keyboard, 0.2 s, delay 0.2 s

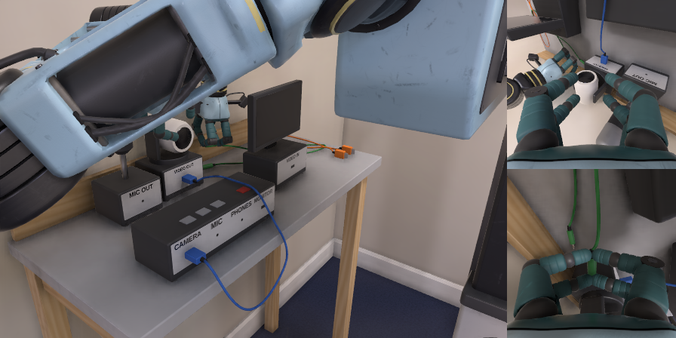R -103 346 913, -10 100 2, 47 6 -88, 0, tips 19 -7 110, 19 9 110, -19 6 107, -19 -5 107. L -146 218 721, 13 75 64, -50 61 -62, 36, tips 18 26 131, 19 -26 131, -19 -26 131, -19 26 131. Base. Camera 417, 0 40 92, 100 0 0

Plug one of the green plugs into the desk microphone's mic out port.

R> a5 r50 s12 k5 e4 j2 thumb 0 1 -1 index 0 -1 -1 middle 0 -1 -1 ring 0 2 -1 L> a15 r24 s15 i9 e1 l8 x1
